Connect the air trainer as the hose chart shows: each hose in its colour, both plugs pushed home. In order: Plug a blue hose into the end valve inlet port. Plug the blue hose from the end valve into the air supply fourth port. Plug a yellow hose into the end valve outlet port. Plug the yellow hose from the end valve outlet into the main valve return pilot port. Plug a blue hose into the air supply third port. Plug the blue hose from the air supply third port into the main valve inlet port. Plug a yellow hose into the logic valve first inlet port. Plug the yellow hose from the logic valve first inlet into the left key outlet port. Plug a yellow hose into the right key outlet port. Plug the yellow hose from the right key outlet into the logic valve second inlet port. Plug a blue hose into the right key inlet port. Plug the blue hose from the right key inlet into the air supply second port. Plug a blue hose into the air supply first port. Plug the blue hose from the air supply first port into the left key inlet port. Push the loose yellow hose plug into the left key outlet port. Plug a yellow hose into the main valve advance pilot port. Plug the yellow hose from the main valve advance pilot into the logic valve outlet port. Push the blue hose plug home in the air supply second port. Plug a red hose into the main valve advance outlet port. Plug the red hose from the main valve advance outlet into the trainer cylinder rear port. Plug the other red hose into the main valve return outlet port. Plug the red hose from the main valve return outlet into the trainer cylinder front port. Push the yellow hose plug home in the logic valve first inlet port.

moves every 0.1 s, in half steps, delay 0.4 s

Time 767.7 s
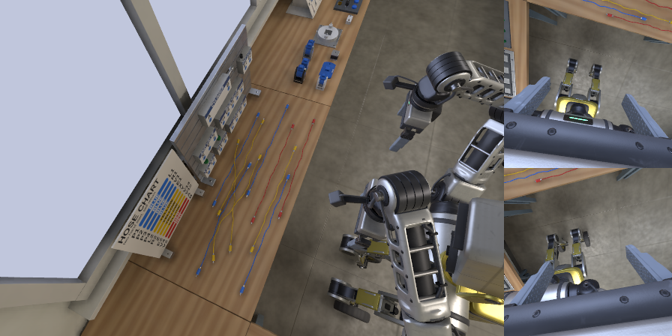C566 R590658340500600500539500592110e653638342 L551656278500600500539500592110e565636216

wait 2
L497502502501500502500
L489506506502502503500
L483510511505502506500
L477512516506504508500
L469514519509506511500
L462518522511506514500
L457518526512508516500e477512493
L451518531515510519500e472514494
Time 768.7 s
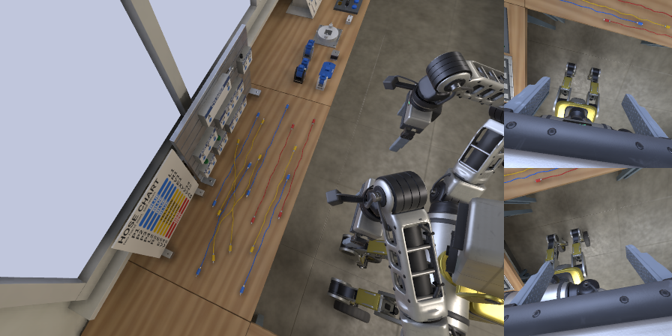C566 R590658340500600500539500592110e653638342 L549658280497600503540499591110e564636216

L446520535517512522500e474514493
L443518540517514525500e474516490
L439514543518518529500e473516491
L437512547520522532500e470520488
L440508550523526535500e469522486
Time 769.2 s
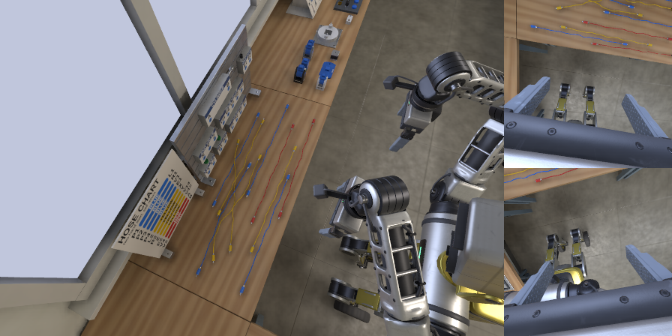C566 R590658340500600500539500592110e653638342 L537663287483597515548495588110e559639214

L442502553524528540500e468524485
L448492556523532543500e466526483
L456484560524536547500e466530483
L469476560527540550500e465532482
L482470558526544553500e466534479
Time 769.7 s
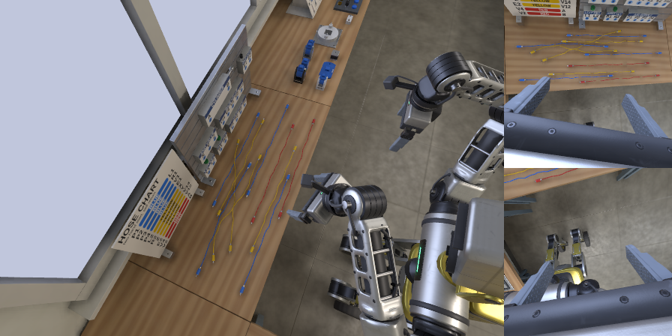C566 R590658340500600500539500592110e653638342 L520666299460584538566497575110e551644212

L500462556527546557500e466536479
L520456551528548562500e467540478
L526448536523546571500e474532477
L526444520514540583500
L533446512508534591500
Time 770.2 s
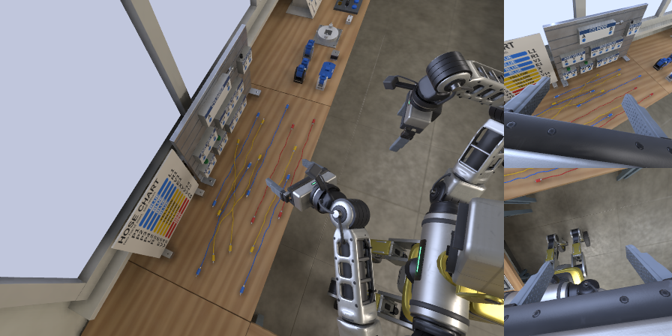C566 R590658340500600500539500592110e653638342 L511660316449549571586519548110e542652207

L546456507505532593500
L561470503501534596500
L574484497501536598500
L583500493499536600500
L591520487498536601500
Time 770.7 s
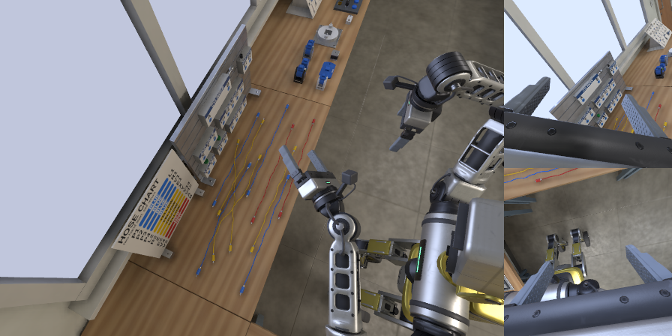C566 R590658340500600500539500592110e653638342 L520646323464504593563575521110e536659202

L594542480497538599500
L591564474494538599500
L585580466494540599500e497512480
L577596459491542599500e494516482
L561610452490540597500
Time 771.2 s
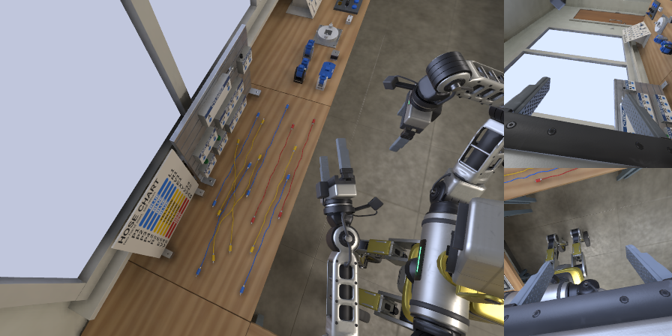C566 R590658340500600500539500592110e653638342 L539645322500488599488599511110e535662196

L545620447490542594500
L530624441486544592500e496514482
L511624436484542589500e498512481
L494622431483542585500e498510481
L480616429482542583500e498510481
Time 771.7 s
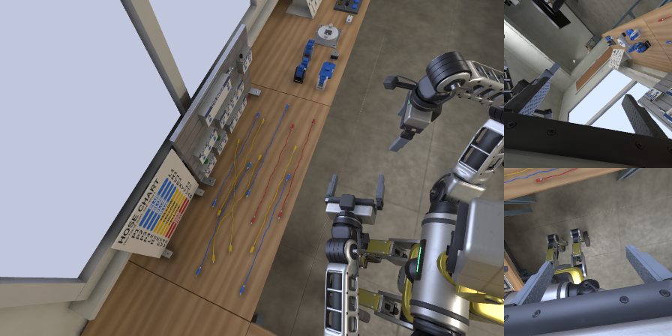C566 R590658340500600500539500592110e653638342 L563672310540520590415544528110e534665190

L464608429479540580500e499510483
L452596429478536576500e500510484
L443584430477536571500e500508484
L436570431475534568500e502506486
L431556435474530564500e501508489
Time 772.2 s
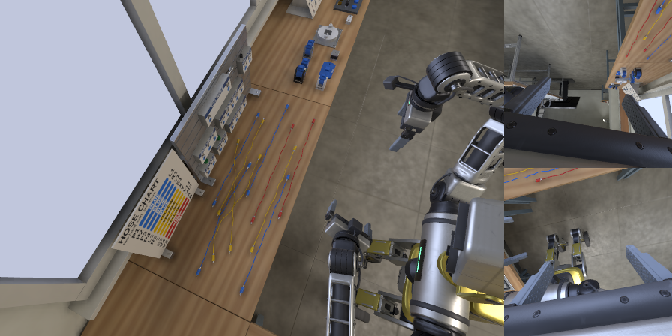C566 R590658340500600500539500592110e653638342 L562705292536566566424479562110e533669184

L429542439473526559500e500508487
L430532443475524555500e501508492
L434520448474522551500e500506490
L436512451476518547500e502504493
L441504457478514543500e501504489
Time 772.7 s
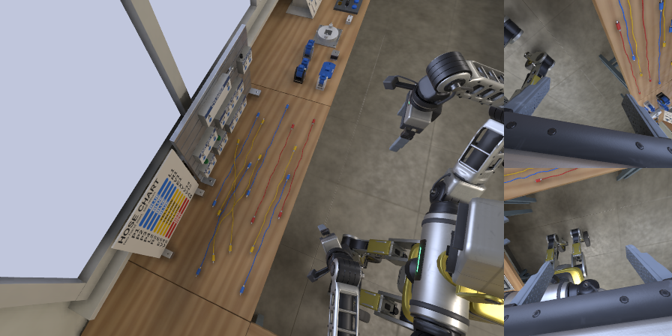C566 R590658340500600500539500592110e653638342 L545725273500591541470461587110e533672179

L448496460478512540500e501504492
L453492463480510536500e502504493
L460490468482510532500e502504493
L463488473484508528500e501504494
L470490478487504523500e499504496
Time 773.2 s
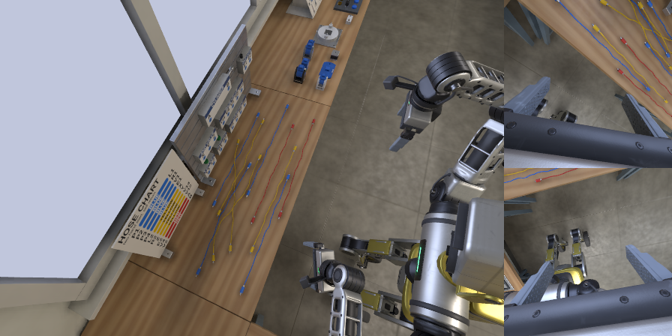C566 R590658340500600500539500592110e653638342 L528729259464591523502476597110e534674176

L477490480489502519500e500502497
L482492484490502516500e500502497
L487492490491502512500e499502498
L492494493495502507500
L495498497
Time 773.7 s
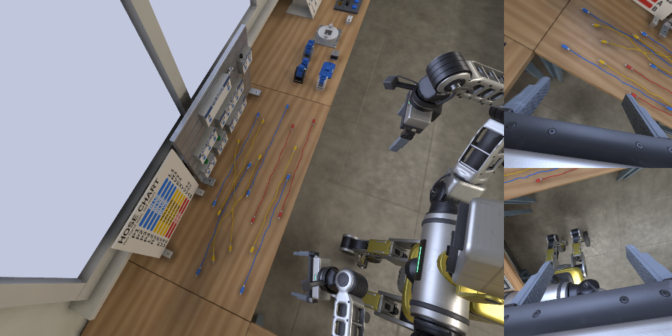C566 R590658340500600500539500592110e653638342 L518726251443581513513493599110e534675174

hold
L500500500
hold
hold
hold
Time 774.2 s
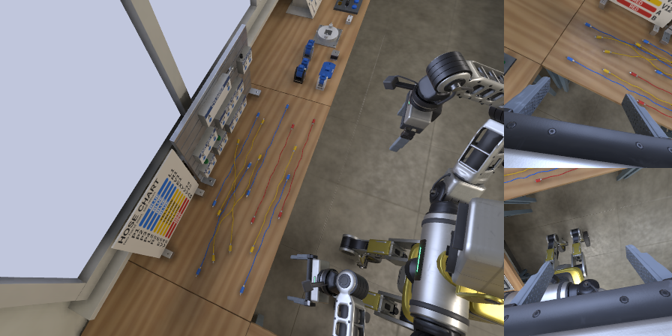C566 R590658340500600500539500592110e653638342 L515725248437577510515500599110e534676173

R501500502
R505500506500500503500
R511502511498500504500
R518502516498498507500
R523504523497498510500e533516512
R527506527496498511500e540520515
R528510529494498512500e542528521
R530514532496498514500e545536525
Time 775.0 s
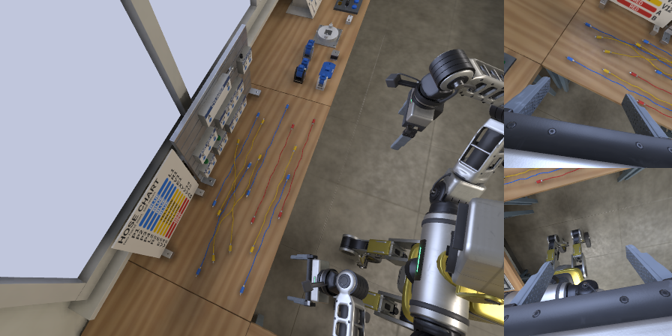C566 R591658341498600499539501592110e655639343 L515725249437577510515500599110e534676173

R533520535494496515500e548544529
R532526538492498516500e548554531
R529536541494500518500e546562533
R526544543492504516500e544568534
R522554544490508513500e536574536
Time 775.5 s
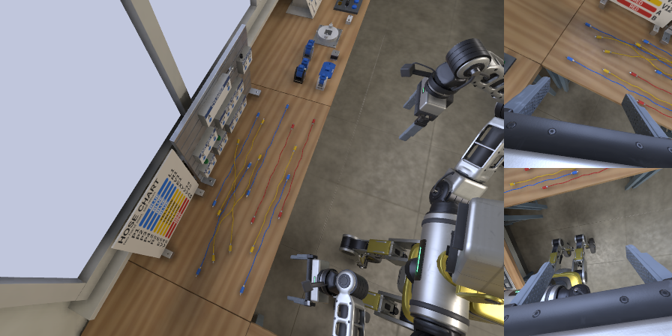C566 R599661349486599495536510593110e666646348 L515725249437577510515500599110e534676173

R512564544489514511500e527578535
R501574543488520507500e516578533
R491578540487524503500e506576533
R482582532489524499500
R471584525489524496500e486570531
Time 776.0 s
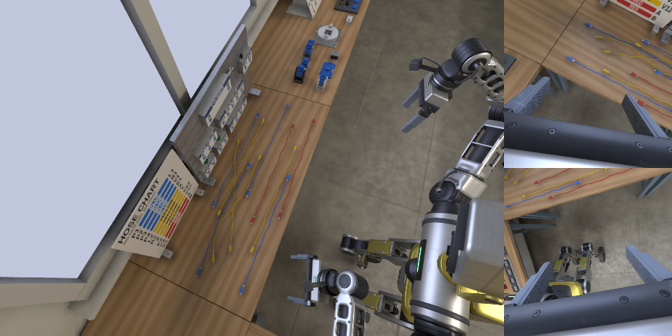C566 R606674361471595487537524590110e678664358 L515725249437577510515500599110e534675173

R463584514489524496500e474566531
R454580503491520495500e465560530
R444576490495516494500e455550530
R437570481499514493500e448546528
R434562471503510495500e441542526
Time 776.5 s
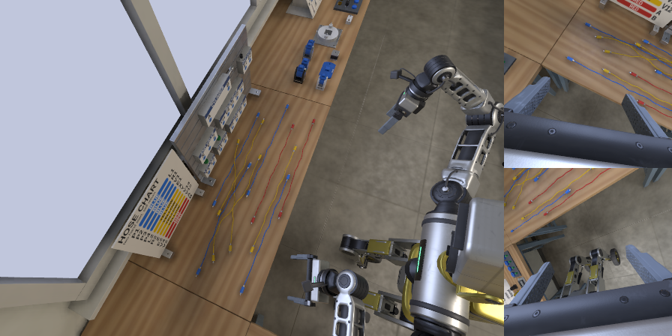C566 R602693370466593483553533578110e678685367 L515725249437577510515500599110e534676173

R429554462505506496500e436530522 Le501498502
R429544454509504498500e432520520
R424536445514502499500e422508518 Le500502500
R430530443516500500500e424498514
R440522446518500504500e432488508 Le500500500
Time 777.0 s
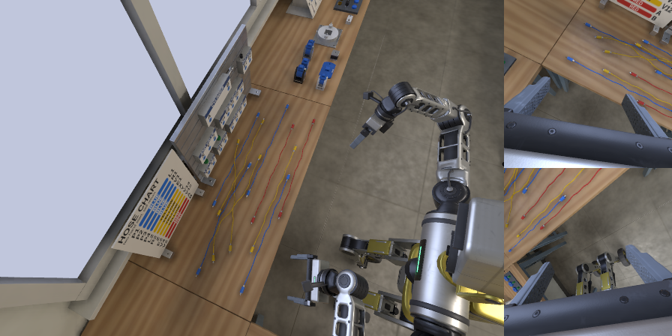C566 R585715365470594485567532567110e665699374 L515725249437577510515500599110e534675173

R445518446522500505500e433482502
R450512450523498507500e435476498
R456508451522498508500e441470496
R463504456522498508500e445460492
R469502461523496510500e450458488
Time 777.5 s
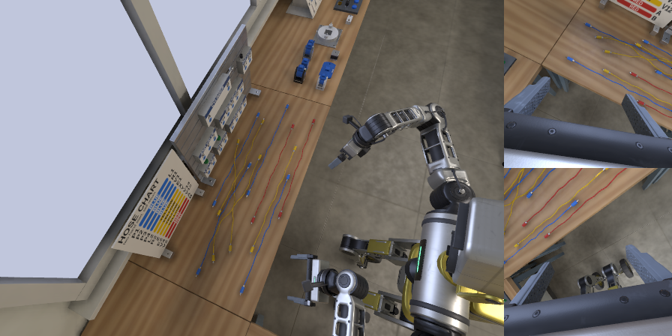C566 R568723352469595498568523570110e646701378 L515725249437577510515500599110e534675173

R474502464523496510500e459460489
R479502470520496510500e463462486
R481500476519496511500e470462485
R485498481517498509500e473462485
R488498484516498508500e476466486
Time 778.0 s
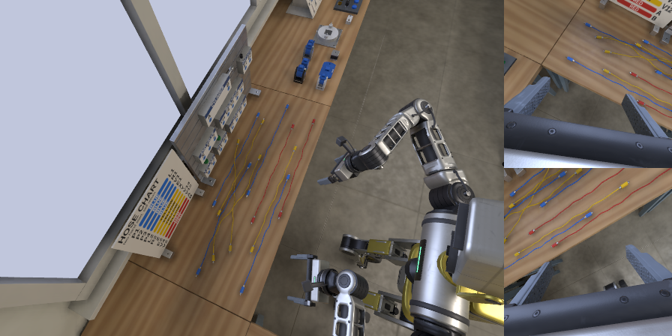C566 R557725339462591518565512575110e629692377 L515725249437577510515500599110e534675173

R490498487515498509500e482470486
R493498491512498509500e487474487
R495498494509498505500e491476489
R498498497507498502500e494484492
R499500496504498502500
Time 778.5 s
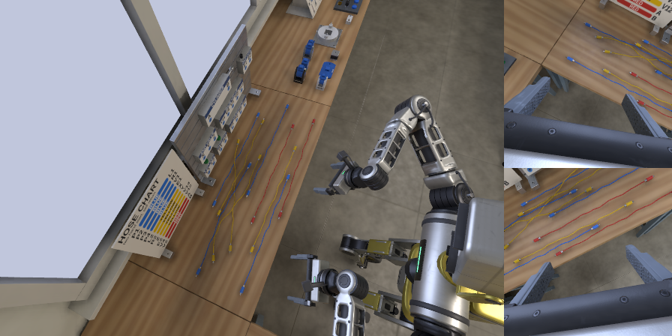C566 R551725333453582534562503578110e621681373 L515725249437577510515500599110e534675173

R499500498
R500500500501500502500
hold
hold
hold
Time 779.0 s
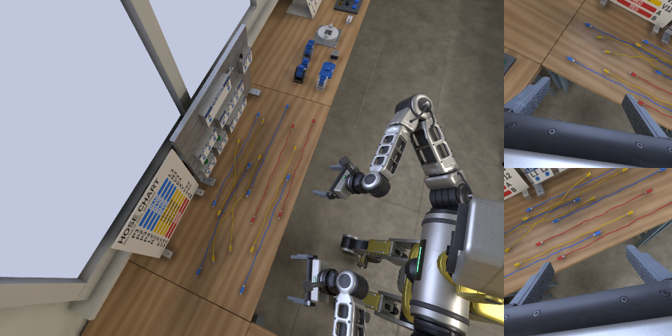C566 R551725331449577539561500580110e618676370 L515725249437577510515500599110e534675173

B500500496
B500500488
B500500477
R501500502 B500500466
L500500503 B500500455
R501500502 B500500447
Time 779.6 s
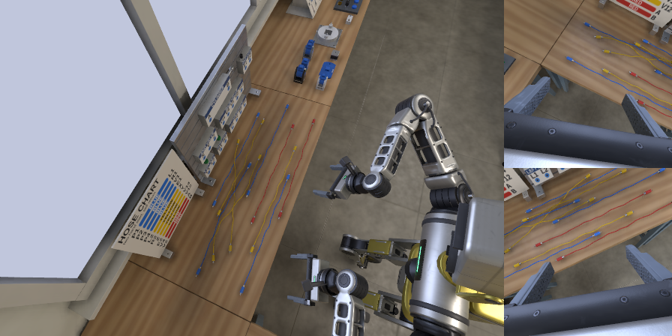C566 R551725332449576539561500579110e618676370 L515725249437577511516500599110e534675173

B500500439
B500500433
R501500502 B500500428
B500500424
B500500422
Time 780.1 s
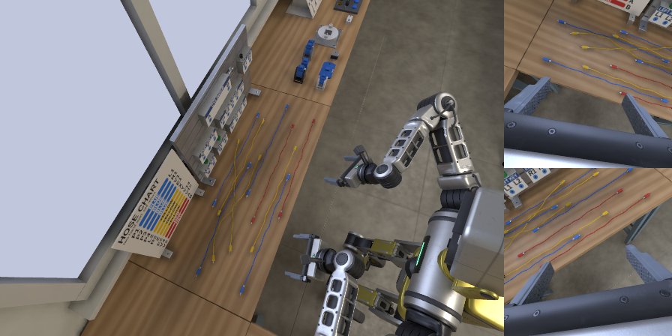C566 R564725342455576546572500570110e636676371 L516725266439577519529500596110e524675188

B500500423
B500500424
B500500427
B500500432
B500500438
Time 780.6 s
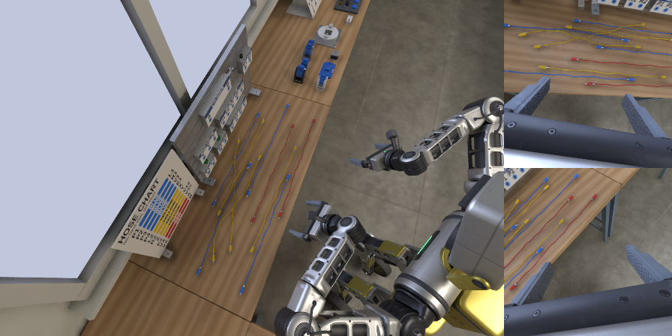C566 R596725359471576558589500545110e670676365 L527725300448577537557500582110e512675220

B500500446
L500500500501500502500 B500500455
R499500498 B500500464
R497500500 L499500498 B500500474
B500500485
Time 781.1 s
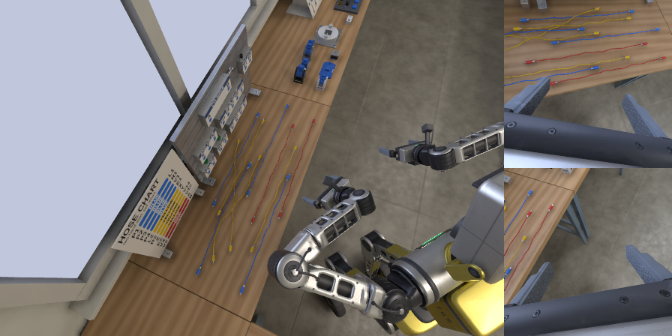C566 R626725364487576563598500520110e700676350 L545725325459577549577500564110e509675253

R497500500 B501500495
L499500498 B507500500
B516500501
B526500500
B536500500
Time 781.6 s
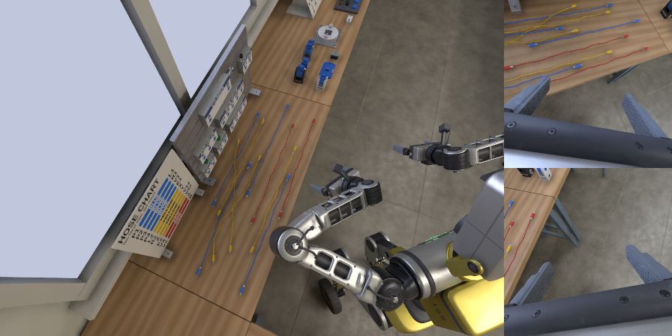C566 R638725364494576564600500510110e712676341 L553725334464576553583500556110e511675268

B544500500
B550500500
B556500500
B561500500
B565500500
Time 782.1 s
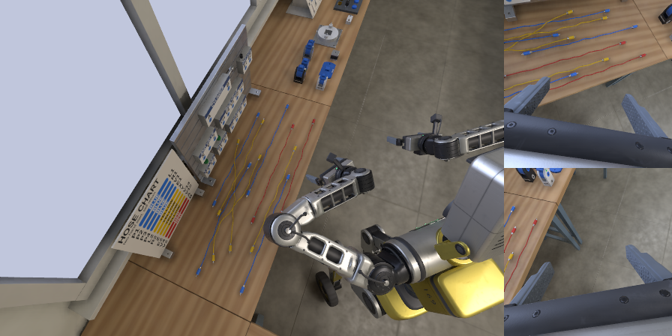C566 R633725376493576564600500510110e708676351 L548725345464576553583500556110e507675278

B567500499
B567500499
B567500500
B565500500
B562500500
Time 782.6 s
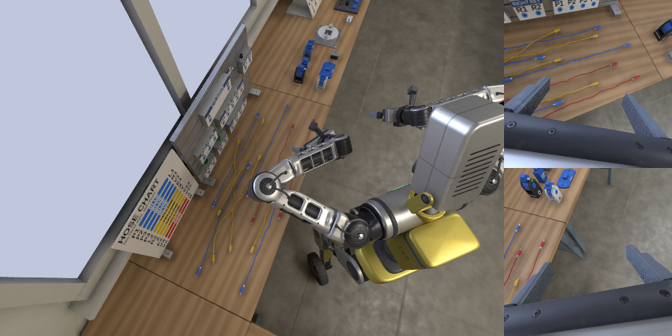C566 R622725407493576564600500510110e697676381 L537725377464576553583500556110e496675308

B557500500
B551500500
B545500500
B537500500
B528500500
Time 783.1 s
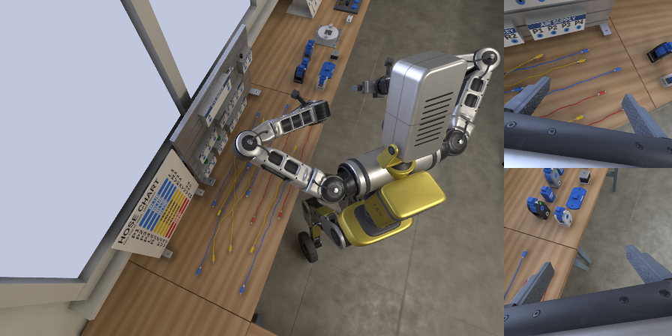C566 R610725441494577564600500510110e685676415 L525725411464577553583500556110e484675342

B519500500
B509500500
B502500503
B500500512
B500500523
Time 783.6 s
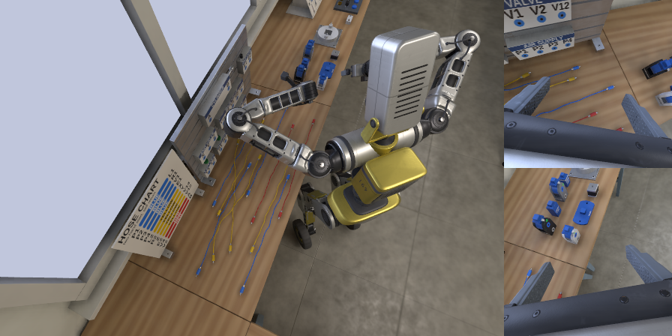C566 R602725461494577564600500510110e677676437 L518725430464577553583500556110e476675364

B500500535
R498500501 L499500498 B500500545
B500500555
R497500500 B501500562
L497500500 B501500568
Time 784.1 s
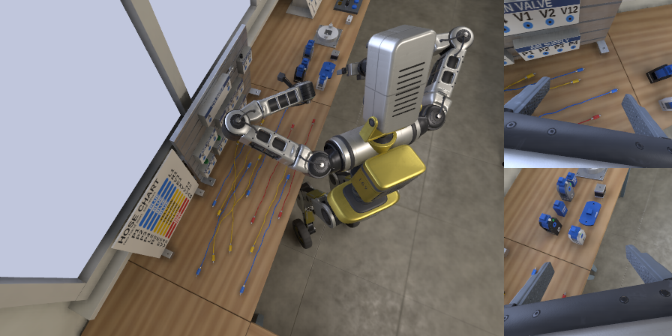C566 R596725462490576564599500515110e673676442 L513725427461576551580500560110e475675362

B500500573
B500500576
B500500577
B500500575
B500500573
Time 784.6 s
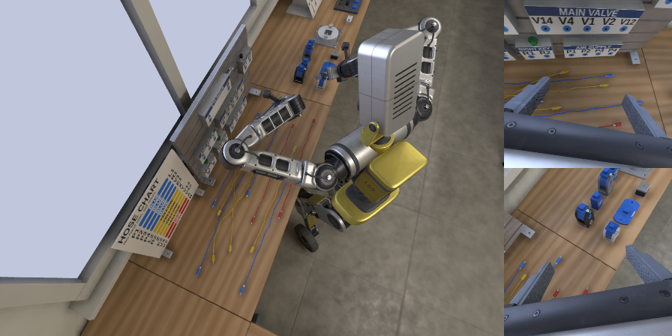C566 R569725459476577560593500537110e650676456 L497725406450576541564500577110e474675335

B500500569
B500500562
B500500554
B500500546
L501500502 B500500536
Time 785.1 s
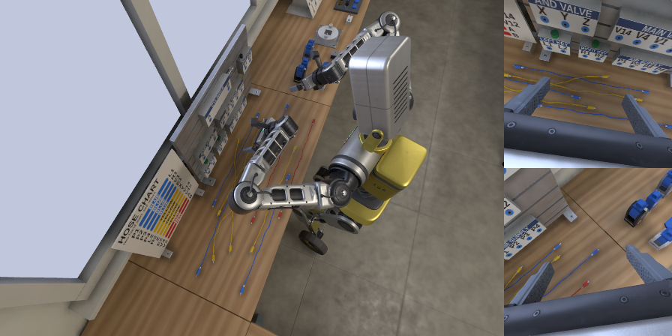C566 R541725448462576552580500560110e616676467 L484725378442576527542500591110e482675300

R501500502 B500500524
B500500513
L500500503
R501500502
hold
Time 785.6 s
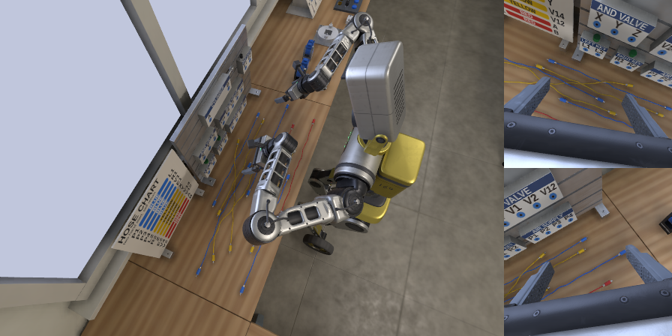C566 R521725435452576543566500575110e592676468 L480725355437576515523500597110e493675279

hold
hold
R501506504500504500460 L499508498500496500460
R502512509500508500460 L498516497500488500460
R504522515500514500460 L495530494500478500460
R506532523500522500460 L494540489500470500460
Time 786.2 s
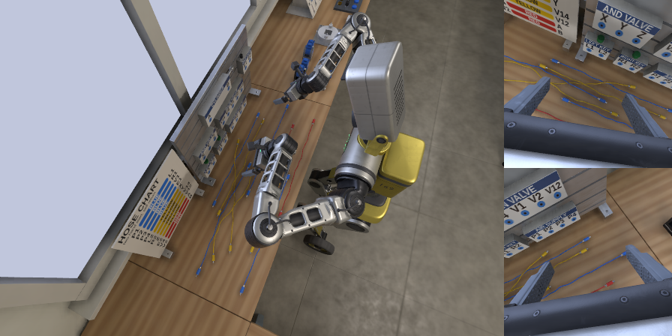C566 R520725434451576542565500576110e590676469 L480725353437576514521500598110e494675277

R508544532500530500464 L493550485500466500470
R511550537500534500500 L492552486500464500500
R512554539500536500500 L493554488500462500500
R511556540500538500500 L494552487500462500500
R512556539500538500500 L494552487500462500500
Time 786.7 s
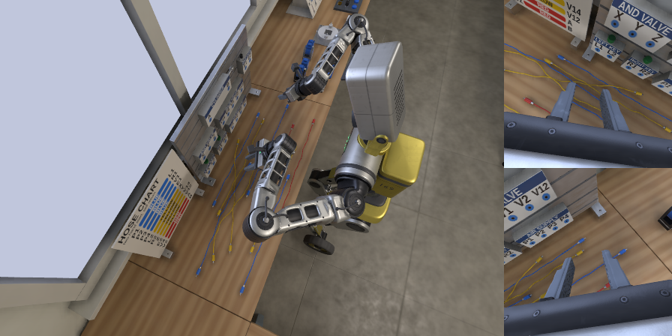C566 R521729437456576547573500568029e588678469 L479731352436577504506500600030e492677282

R512556539500538500500 L494554487500462500500
R512556539500538500500 L497554487500462500500e492522535
R512556539500538500500 L496554488500462500500e496506537
R514554537500538500500 L496552488500462500500e496514534
R513556536500536500500 L496552488500464500500e495526527
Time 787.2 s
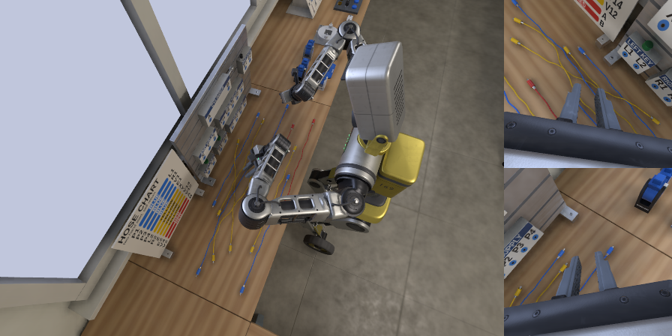C566 R524744448475576559592500539022e583685469 L477746348439577481470500595022e488684293

R512558531499536498500 L499554488500464500500
R512558529500538500500 L500554490500462500500
R510558525500538500500 L500552490502462499500
R509558518500536500500 L501552492502464499500
R509552511500530500500e483526491 L502550493500464500500
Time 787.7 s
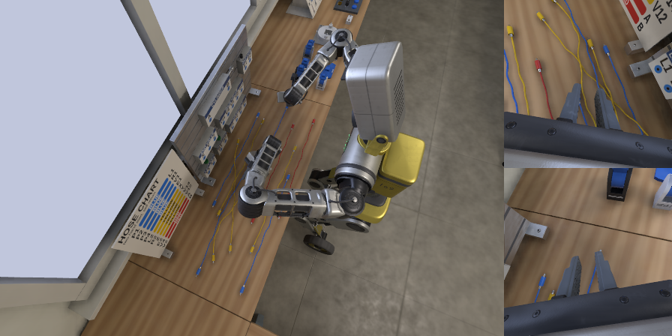C566 R528760459498577564600500503022e579694469 L476760345449576460438500579022e486690303

R505544506500524500500e481520489 L505546496500468500500
R502530503500516500500 L503534498500478500500
R503518500500510500500 L502522499500486500500
hold
R500502500 L500502500
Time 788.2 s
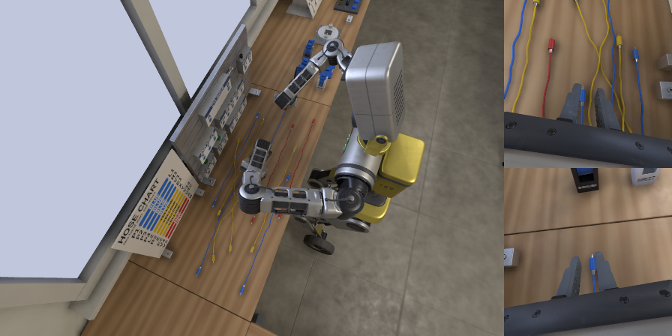C566 R530776465520576561595500470022e574703467 L476775342467576445414500552022e486700308

hold
hold
R499508498 L500508500500498500500
R499516498500502500500 L500518500
R499526498498504501500 L499528498
